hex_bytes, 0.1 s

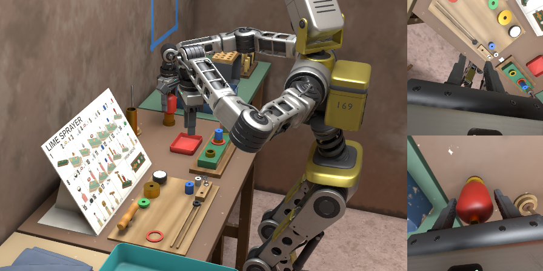R -100 935 2005, 0 100 0, -38 0 -93, 70. L -13 734 1425, 0 100 0, -24 0 97, 36. Base. Camera 1021, 2 47 88, 100 -4 0

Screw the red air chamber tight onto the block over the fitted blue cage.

8037FC8048008008005D1800800800800800800AD5800800800
